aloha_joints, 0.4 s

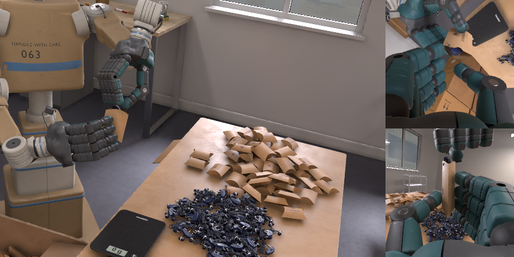R joints 60 6 29 119 -70 -21, 741 79 320, 22 94 26, 95 -26 15, 21, tips 0 -28 180, 43 19 184, 14 19 184, -14 19 184, -43 19 184. L joints 79 20 59 42 -106 -64, 752 110 431, 35 -38 -86, 4 92 -39, 16, tips 0 22 180, 43 -19 183, 14 -19 183, -14 -19 183, -43 -19 183. Torso joints 488. Camera 1932 -291 948, -79 44 -43, 43 90 12
[1.375, 0.353, 1.032, 0.726, -1.852, -1.113, 0.10, 0.000, 0.022, 0.180, 0.043, -0.019, 0.183, 0.014, -0.019, 0.183, -0.014, -0.019, 0.183, -0.043, -0.019, 0.183, 1.040, 0.100, 0.499, 2.086, -1.227, -0.367, 0.14, 0.000, -0.028, 0.180, 0.043, 0.019, 0.184, 0.014, 0.019, 0.184, -0.014, 0.019, 0.184, -0.043, 0.019, 0.184, 0.488]

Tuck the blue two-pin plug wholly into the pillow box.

[1.340, 0.349, 1.068, 0.733, -1.840, -1.096, 0.10, 0.000, 0.022, 0.180, 0.043, -0.019, 0.183, 0.014, -0.020, 0.183, -0.014, -0.020, 0.183, -0.043, -0.019, 0.183, 1.040, 0.100, 0.500, 2.086, -1.227, -0.368, 0.04, 0.000, -0.017, 0.178, 0.043, 0.015, 0.182, 0.014, 0.014, 0.181, -0.014, 0.014, 0.181, -0.043, 0.015, 0.182, 0.488]
